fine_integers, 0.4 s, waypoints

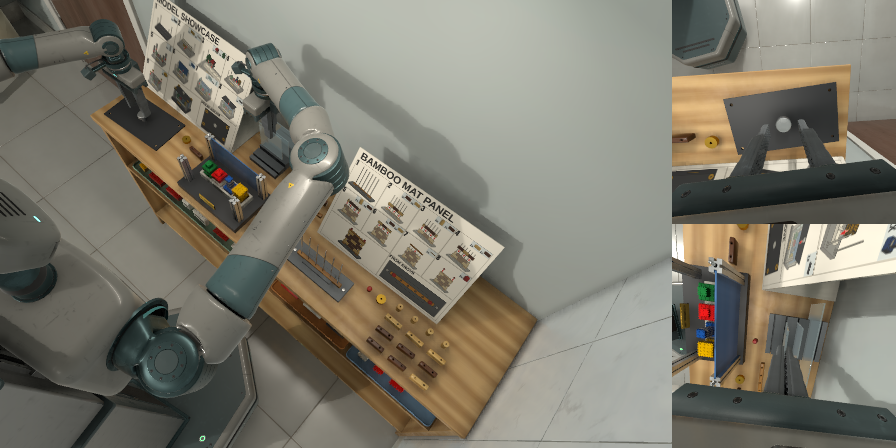R 700 11 141, 0 0 -100, 99 -17 0, 2. L 607 436 58, -1 0 -100, 10 100 0, 50. Base. Camera 73 -467 1141, 42 15 -89, 50 -86 9
69965,1100,14146,24005,20189,-13,169,60682,43640,5833,-1498,-31312,-15,4980,0,0,0

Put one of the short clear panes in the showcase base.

67051,437,19782,20393,23826,-14,0,60671,43636,5847,-1497,-31317,-25,4980,-7,-1,1
